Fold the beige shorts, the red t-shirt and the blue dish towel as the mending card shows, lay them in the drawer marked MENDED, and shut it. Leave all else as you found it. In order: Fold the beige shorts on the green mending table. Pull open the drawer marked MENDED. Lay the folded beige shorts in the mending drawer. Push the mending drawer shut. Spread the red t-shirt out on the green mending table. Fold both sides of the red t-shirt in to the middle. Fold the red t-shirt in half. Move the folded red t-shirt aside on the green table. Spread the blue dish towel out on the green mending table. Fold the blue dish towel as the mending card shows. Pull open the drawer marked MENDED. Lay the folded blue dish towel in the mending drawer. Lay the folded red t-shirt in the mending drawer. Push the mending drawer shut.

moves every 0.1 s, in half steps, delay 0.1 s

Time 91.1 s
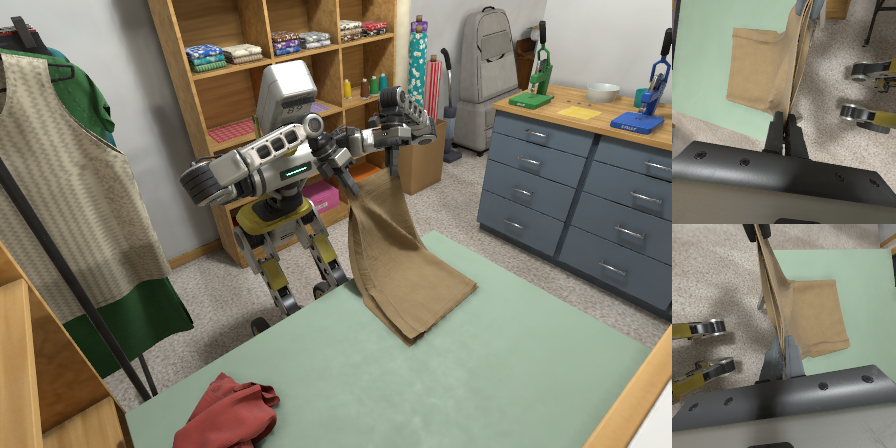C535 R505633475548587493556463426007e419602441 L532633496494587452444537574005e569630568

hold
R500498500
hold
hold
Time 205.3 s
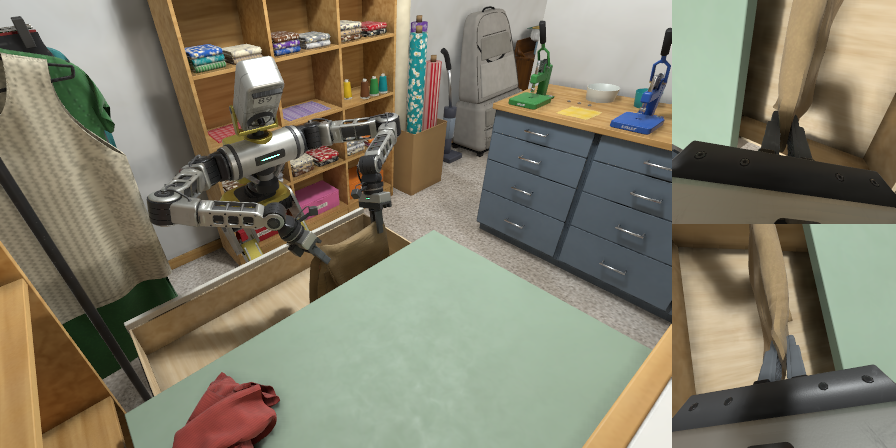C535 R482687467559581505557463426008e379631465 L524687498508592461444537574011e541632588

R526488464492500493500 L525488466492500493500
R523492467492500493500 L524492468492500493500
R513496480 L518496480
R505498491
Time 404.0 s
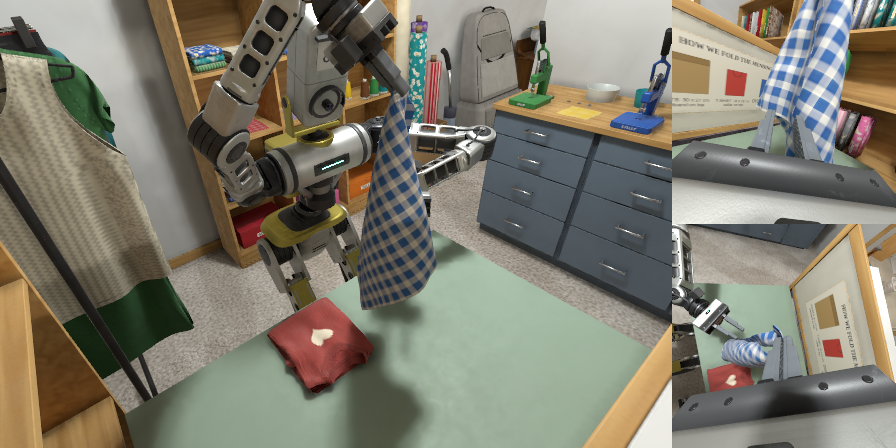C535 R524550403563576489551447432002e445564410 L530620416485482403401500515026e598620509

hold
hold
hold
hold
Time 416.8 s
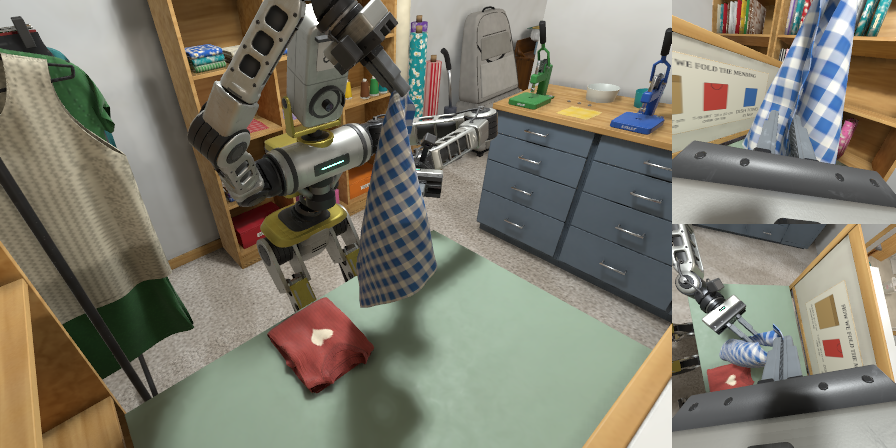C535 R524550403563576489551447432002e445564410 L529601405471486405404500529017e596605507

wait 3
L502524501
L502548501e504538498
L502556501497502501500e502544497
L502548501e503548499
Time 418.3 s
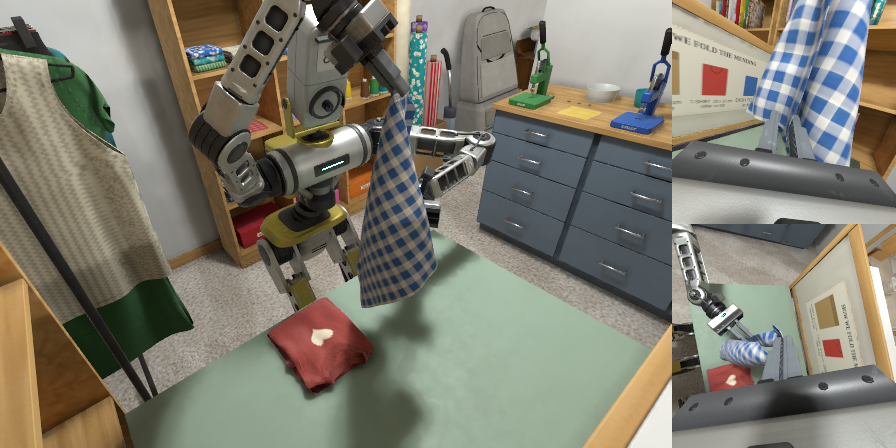C535 R524550403563576489551447432002e445565410 L529620406470483406405499531002e597624508

hold
hold
hold
hold
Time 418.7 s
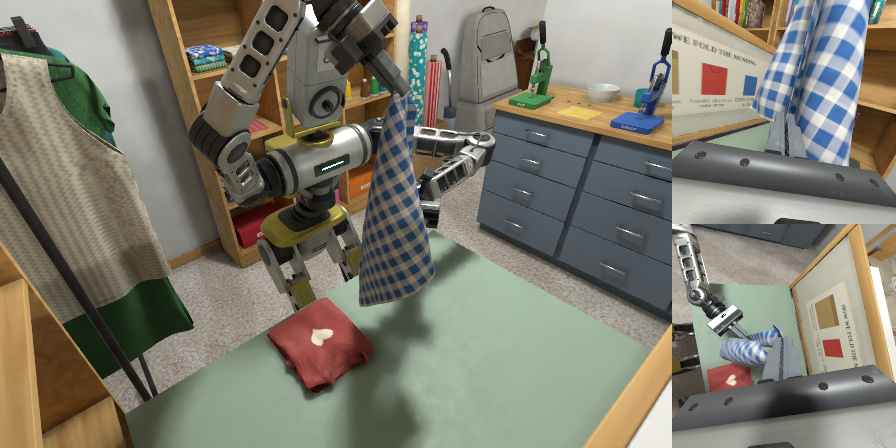C535 R524550403563576489551447432002e445565410 L529620406470483406405500531002e597624507

hold
hold
hold
hold
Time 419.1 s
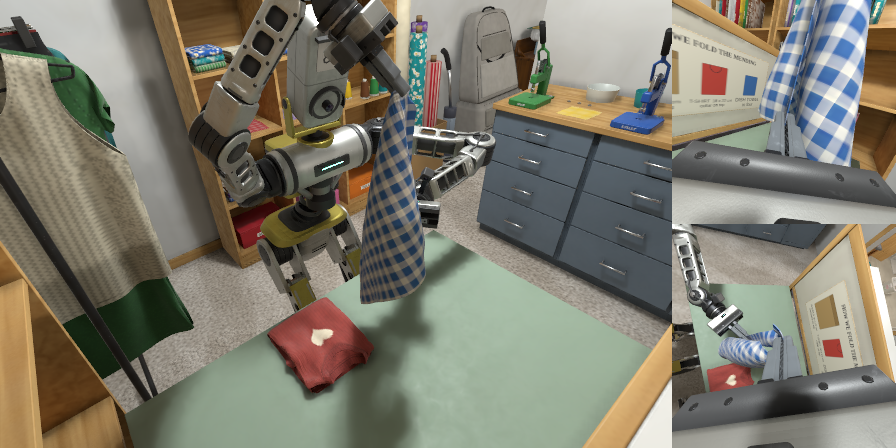C535 R524550403563576489551447432002e445565410 L529620406470483406405500531002e597624507

hold
hold
R496500491501500498500 L521494511506508487500
R493502481500498496500 L543488522513516475500
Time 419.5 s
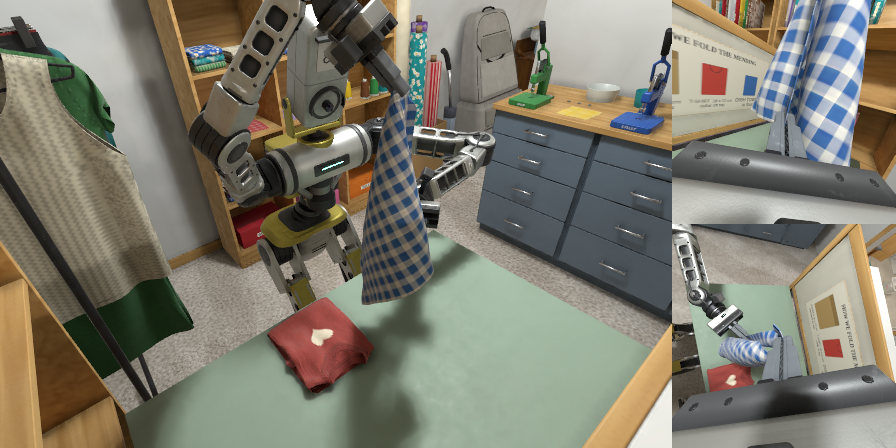C535 R524550403564576489551447432002e445565410 L529620406469484406405500531002e597624507

R490504478500498496500 L556484528518520471500
R491506476500498496500 L554484527519520474500
R495508478500498496500 L552480525517518473500
R497510479500496496500 L554478524518518471500
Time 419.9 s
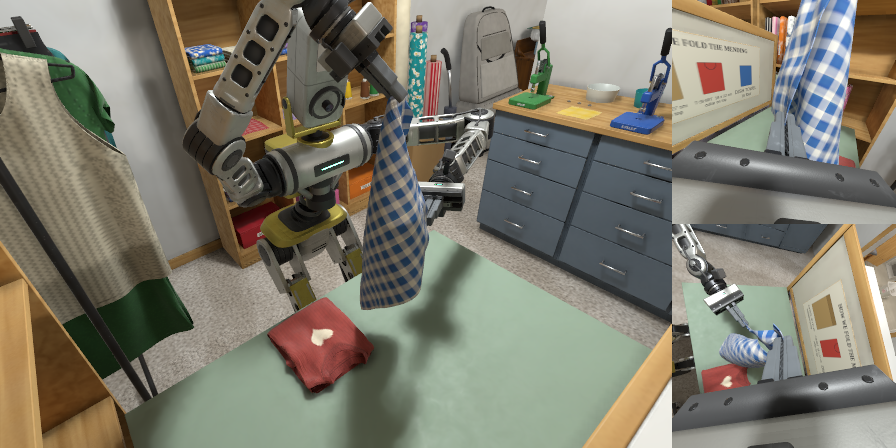C535 R522551398566574490550446433002e443567408 L540617412455502411412514545002e600611522

R498510480500496496500 L554476524518520471500
R501510479500498496500 L553474521518518471500
R504512479501498494500 L553472521516512467500
R503514480500496493500 L556470520515504465500
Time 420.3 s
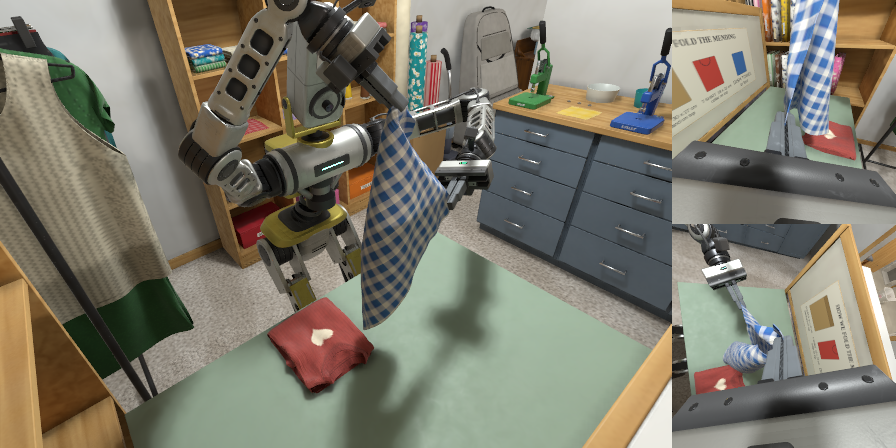C535 R523553393570571492550444434002e440571404 L553610417447527419424527559002e597596532

R505516480500496493500 L558466520515498465500
R508520479500496493500 L558462520513498463500
R508524479500496493500 L558458517513498463500
R508526479500496493500 L555458513513498463500
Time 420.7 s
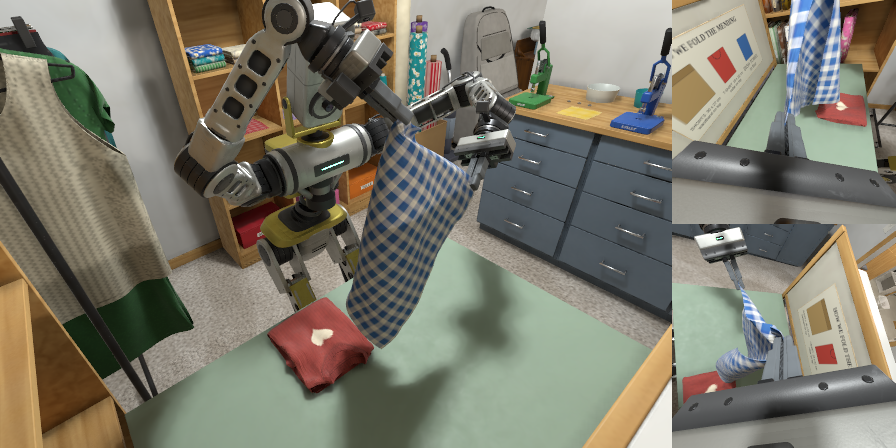C535 R524557389574567494549441436002e438576401 L566602421458547423432541561002e593586535

R509526482500496493500 L549458509514498462500
R509524482500496493500 L544460509513498463500
R509522485500496493500 L536460506510494469500
R510524487501496494500 L533462504506492475500
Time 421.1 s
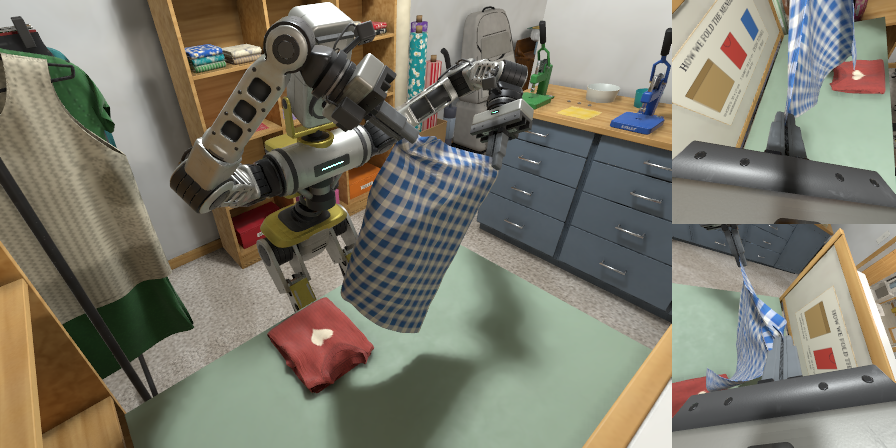C535 R526562386577564496547438437002e436580398 L575595423472562427442550564002e590579534

R511524490500496496500 L531464503505490477500
R512524489499496494500 L531466503505490477500
R510526487499496494500 L527464502503490476500
R511526490499496494500 L525464501502490478500e474466496
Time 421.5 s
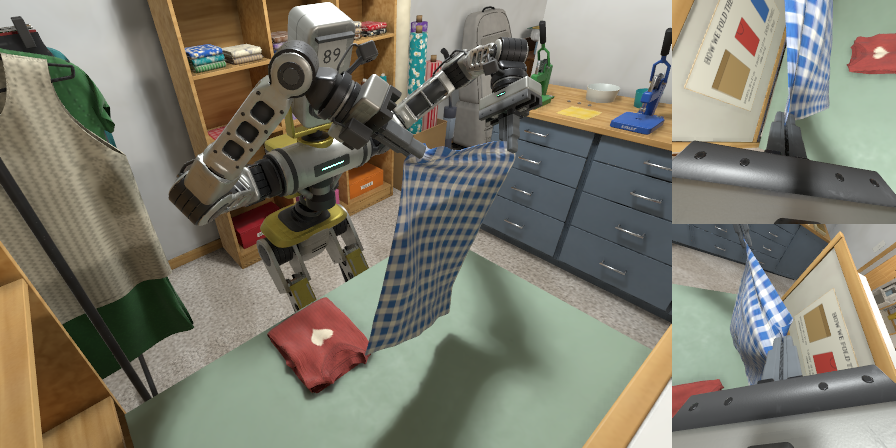C535 R528567383580560498547436439002e435585396 L581587424488568428447557563002e586573532

R511526493500496496500 L523466500504490479500e474466493
R511526493501498494500 L522466499505490477500e480476487
R511526493500498493500 L517466496505488477500e484484483
R510526495499496494500 L512468496504490479500
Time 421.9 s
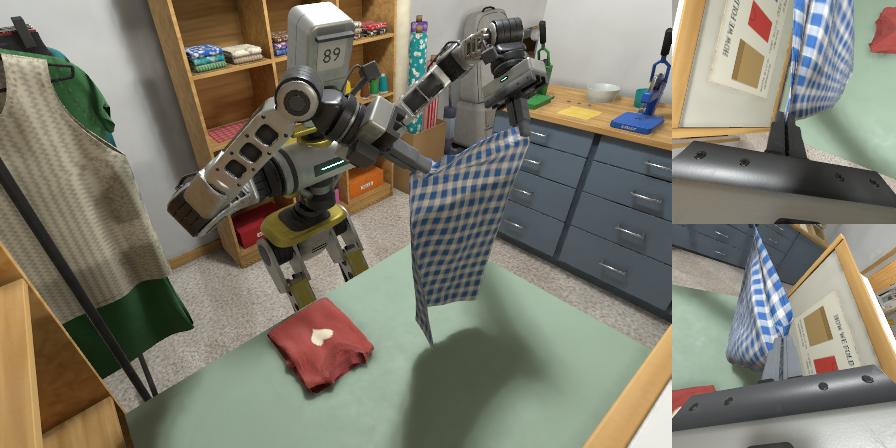C535 R531574381583556500545434440002e433591393 L586578424507571430453564560002e580566529

R507516497 L507480497501494487500
hold
hold
hold
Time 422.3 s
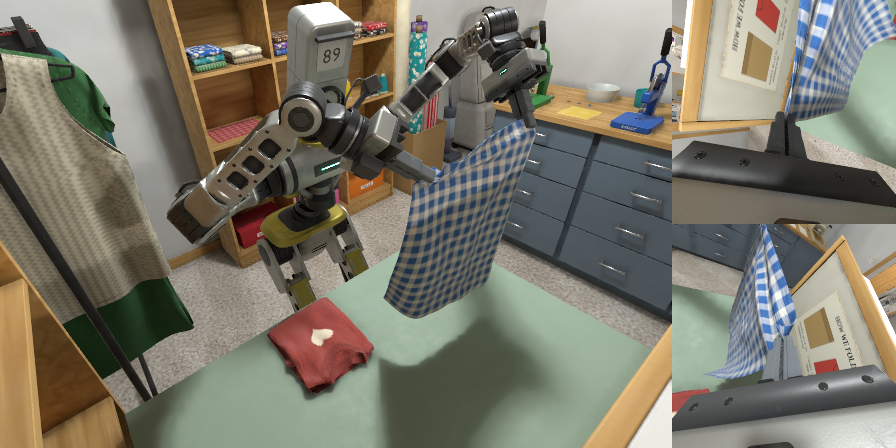C535 R532576381583555501545433441002e433593392 L587576423513571431455567559002e579564528

hold
hold
hold
hold
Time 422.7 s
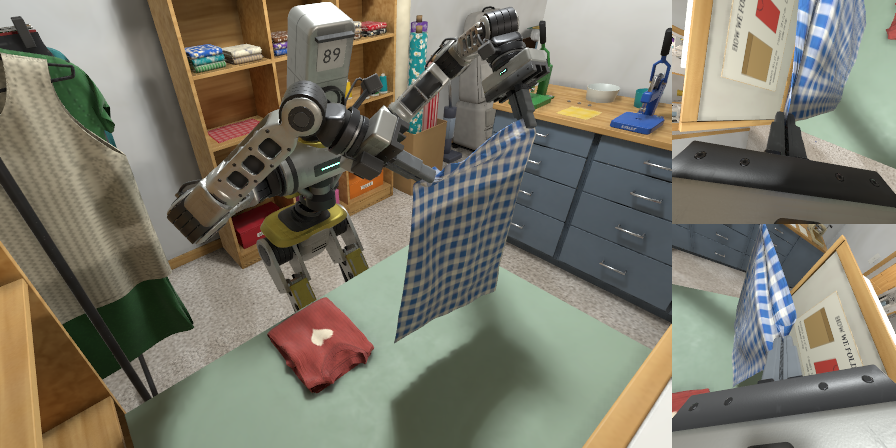C535 R532576381583555501545433441002e433593392 L587576423513571431455567559002e579564528

hold
hold
hold
hold
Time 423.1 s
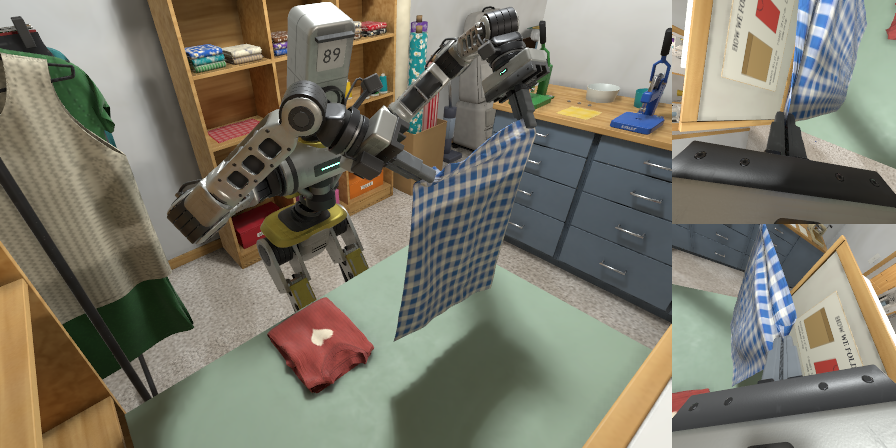C535 R532576381583555501545433441002e433593392 L587576423513571431455567559002e579564528

hold
hold
hold
hold
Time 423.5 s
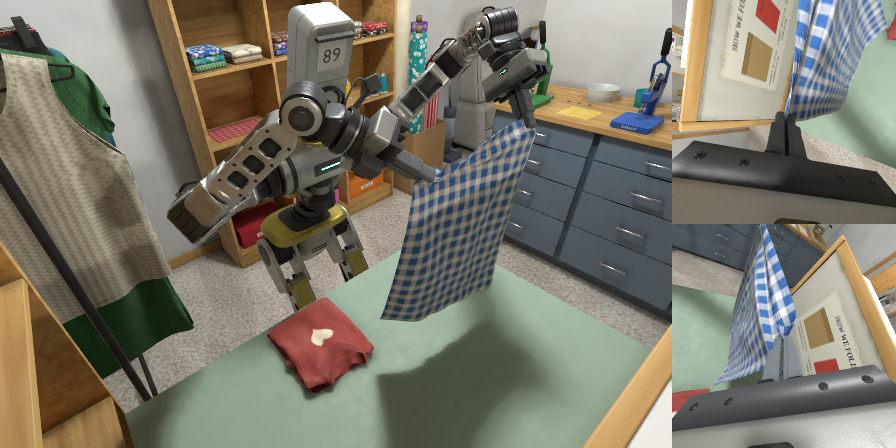C535 R532576381583555501545433441002e433593392 L587576423513571431455567559002e579564528

hold
hold
hold
hold
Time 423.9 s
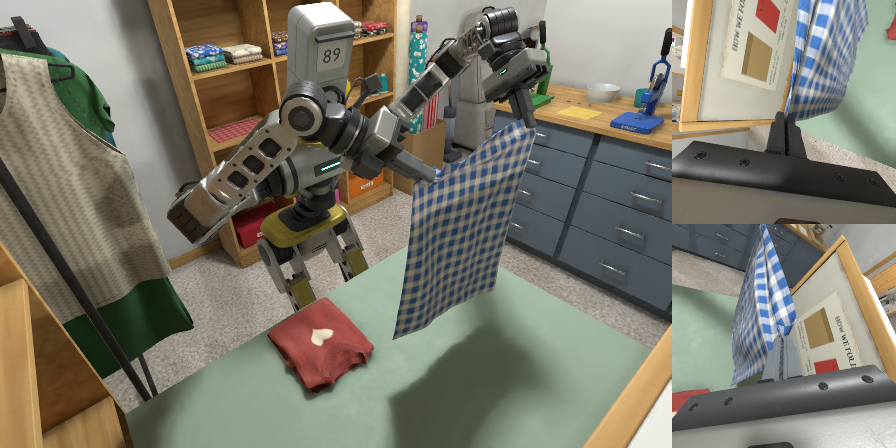C535 R532576381583555501545433441002e433593392 L587576423513571431455567559002e579564528

hold
hold
hold
hold
